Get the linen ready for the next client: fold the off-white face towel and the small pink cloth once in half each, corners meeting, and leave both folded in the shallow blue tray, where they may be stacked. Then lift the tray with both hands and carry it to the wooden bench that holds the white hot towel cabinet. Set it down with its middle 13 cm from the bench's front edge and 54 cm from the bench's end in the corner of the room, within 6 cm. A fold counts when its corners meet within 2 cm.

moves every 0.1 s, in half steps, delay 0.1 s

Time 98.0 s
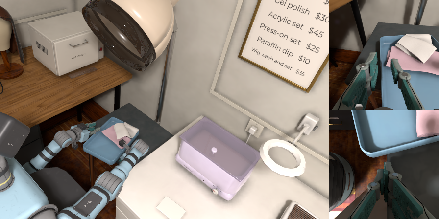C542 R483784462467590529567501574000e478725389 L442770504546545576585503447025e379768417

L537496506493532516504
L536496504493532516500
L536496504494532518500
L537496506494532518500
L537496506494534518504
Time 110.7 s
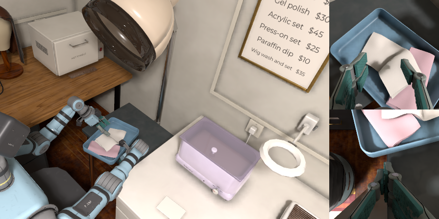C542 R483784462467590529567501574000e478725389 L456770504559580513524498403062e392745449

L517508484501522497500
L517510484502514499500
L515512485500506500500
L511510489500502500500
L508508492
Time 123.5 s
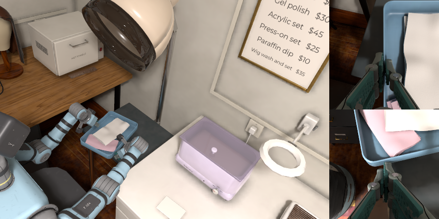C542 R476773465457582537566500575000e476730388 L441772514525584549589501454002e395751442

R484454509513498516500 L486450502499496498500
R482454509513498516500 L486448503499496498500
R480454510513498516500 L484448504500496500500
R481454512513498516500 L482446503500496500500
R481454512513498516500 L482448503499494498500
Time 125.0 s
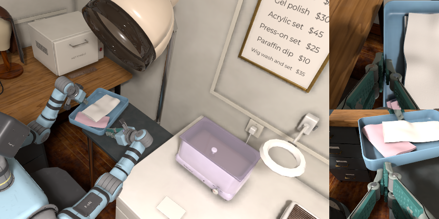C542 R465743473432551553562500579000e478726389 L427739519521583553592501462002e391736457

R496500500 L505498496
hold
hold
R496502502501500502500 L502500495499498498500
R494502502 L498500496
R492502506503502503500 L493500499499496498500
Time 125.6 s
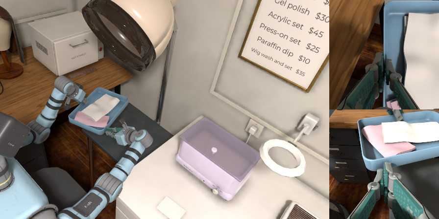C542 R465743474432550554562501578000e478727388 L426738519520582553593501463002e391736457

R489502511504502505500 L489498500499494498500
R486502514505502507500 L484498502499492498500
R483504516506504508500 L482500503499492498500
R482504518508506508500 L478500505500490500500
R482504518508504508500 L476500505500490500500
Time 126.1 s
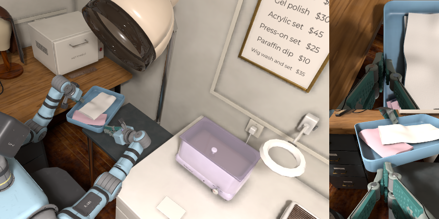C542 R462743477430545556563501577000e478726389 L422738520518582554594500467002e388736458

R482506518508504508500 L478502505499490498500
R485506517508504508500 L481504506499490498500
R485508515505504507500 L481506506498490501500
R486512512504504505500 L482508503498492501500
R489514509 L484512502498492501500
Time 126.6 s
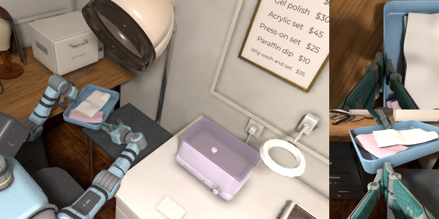C542 R458745483429535561566501575000e476725390 L415739523513583554597501475002e383736459

R492514506 L490516502497494499500
R494514500 L496516502
R497516497497502497500 L499516498
R498514494 L501514497498498501500
R499510492497500497500 L503514497
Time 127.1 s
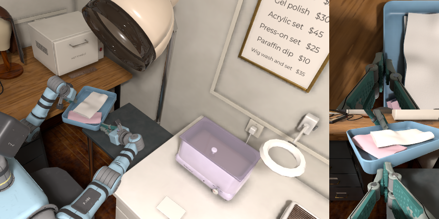C542 R457749485430536562567501574000e477721392 L412744524512583554598500478002e380737459

R499508492 L504510498
R499506492 L504506498
R499504492499500498500
L503504497497498499500
hold
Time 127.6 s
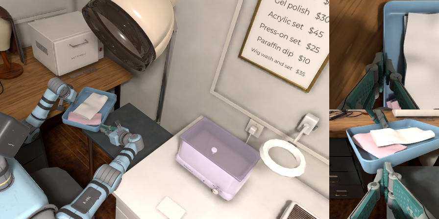C542 R457751485431538562567501575000e477718392 L412745524511583554598501478002e379738458

hold
L498504501
L494502502497500499500
L484502504497504499500
R500500494 L475504508498506501500
R506498493500502500500 L466504512498508501500
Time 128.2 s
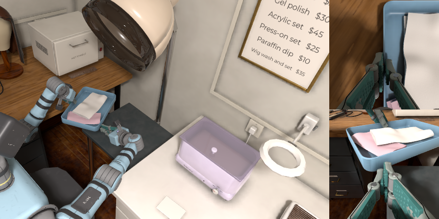C542 R457751485431538561567501575000e477719392 L410745524513584553597500477002e377737459

R516498491502504499500 L457504516498510501500
R529500490503506497500 L449504519498510501500
R542500491504508494500 L444504521500512500500
R556498490506510493500 L442504522501514502500
R568496487508512492500 L440504522501514502500
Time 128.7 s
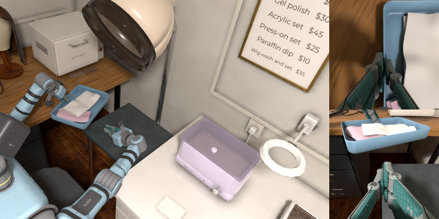C542 R463750484434539565570498572000e478723390 L399745529518584551595499468002e360732460

R570498486508512492500 L442502522501512502500
R573498489508514492500 L440502522499514503500
R572500490506514493500 L439502521498514501500
R569498489506512493500 L440502518498512501500
R563498489506510493500 L440502518499512503500
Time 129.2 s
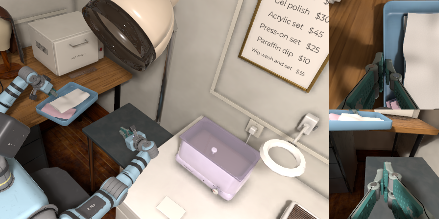C542 R482749481445539574577488563000e484728385 L383745535525584549589499455002e343723459

R553500491504510494500 L441502520499512503500
R536500494502508495500 L442502517499512503500
R524500495503504497500 L440502516499512503500
L441502514499512503500
R504502498 L443500513499512503500
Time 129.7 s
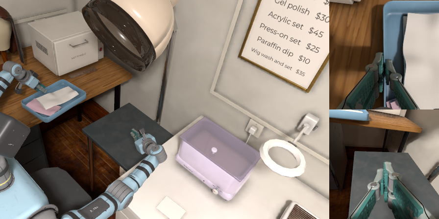C542 R494748479453538579580482557000e489728382 L367745541532584545582499443002e337716458

L447500513499510503500
L456500509501508502500
L467500503502506504500
L475500497499506503500
L484500493
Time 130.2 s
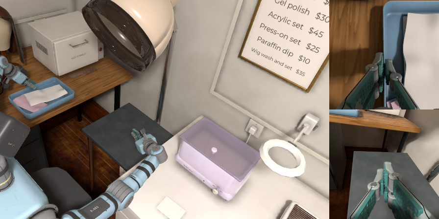C542 R494748479453538579580482557000e489728382 L352745546537584541575499434002e342710463

Re489494511 L504502488496504502500e534432519
Re491494510 L503500486499504507500e528420515
Re491494510 L517500478496502502500e513436505
L516500476497498499500e500476500
hold
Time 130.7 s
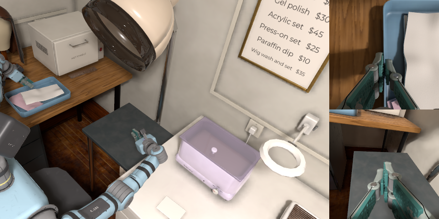C542 R494748479453538579580482557000e489728382 L349745548538585538573498431002e350693467

hold
hold
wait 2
R502504499 L510500477
hold
hold
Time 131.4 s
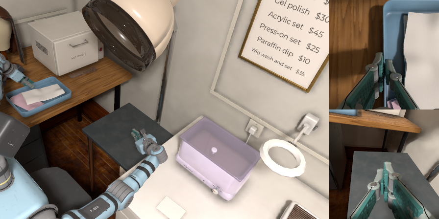C542 R494748479453538579580482557000e489727382 L350745548538585538573498432002e350692467

R504502498500500500520 L510500477498500501524
L510502477500500500500
hold
hold
R499500498500500500520 L510498477
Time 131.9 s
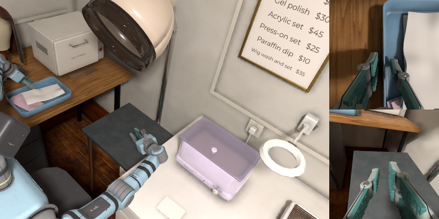C542 R495749479453538579580482557020e490726382 L350745548538585537573498432030e350693467

Re489496509 L513496473497498497500e493532499
R501502497500500500532 L507492475498498501500e482562494
Re490498508 L505478481504500505500e480550493
R501502497500500500532 L509464481505500502507
L509450475
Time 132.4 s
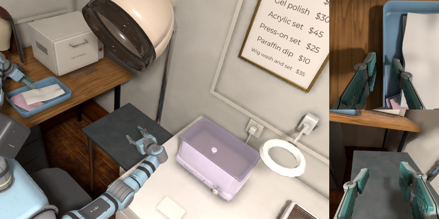C542 R494749479453539579580482557060e489728382 L350743547537585538574498432030e349701466

L510446468502500499517
L514440460502498499500
L516440450502500499521
L518442443501500497500
L518442439500502496518
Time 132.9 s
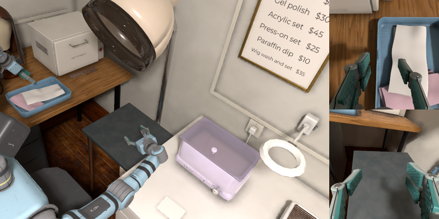C542 R494748479453538579580482557080e489727382 L352728542535585540574501433058e342705463

L518448443
L516454450498502496507
L514466462
L509478470
L506490482
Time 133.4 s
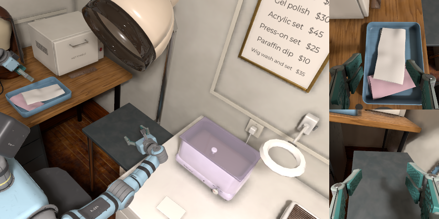C542 R494748479453538579580482557080e489727382 L356714529535584541575501434080e332702457

L504496490
hold
hold
hold
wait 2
L500500496
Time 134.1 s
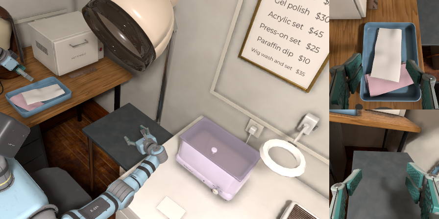C542 R494748479453539579580482557080e489727382 L357712528537584540574500433080e331701457

hold
hold
hold
hold
hold
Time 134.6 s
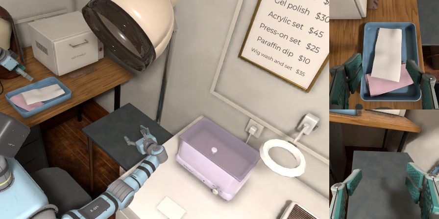C542 R494748479453539579580482557080e489727382 L356712528537584540574500433080e331701457

hold
hold
hold
hold
hold
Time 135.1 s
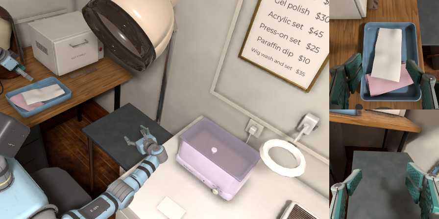C542 R494748479453539579580482557080e489727382 L356712528537584540574500433080e331701457

done
